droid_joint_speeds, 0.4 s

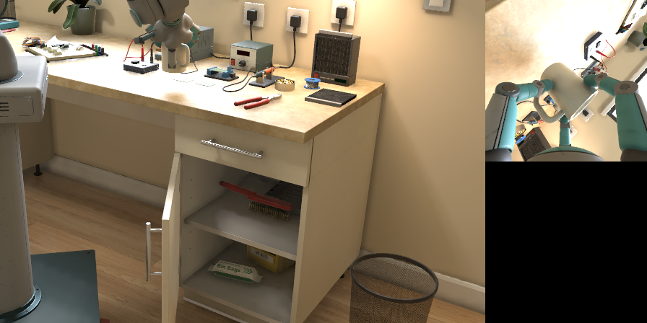R joints -20 18 14 121 -85 -41 37, 510 369 885, 15 76 -64, 13 63 77, 75, tips 0 -40 177, 45 22 178, -46 23 178. Camera 233 -1440 1267, 25 89 -37, 97 -25 5

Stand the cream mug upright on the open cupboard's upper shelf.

[0.06, -0.04, 0.01, 0.05, -0.04, -0.03, -0.02, 0.68, 0.000, 0.000, 0.000, 0.000, 0.000, 0.000, 0.002, 0.000, 0.000]
